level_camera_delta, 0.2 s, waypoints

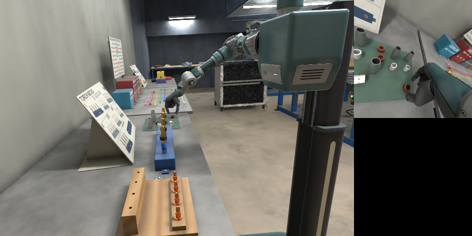R -46 338 1262, -1 100 -1, -93 -1 37, 21, tips 15 22 124, 15 72 126, 7 44 74, -10 40 66, -21 39 60. Base. Camera 1180, -2 29 96, 100 5 0

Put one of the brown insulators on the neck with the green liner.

R500504501501500500499t500500500i500500500m500500500r500500500l500500500 B500500500
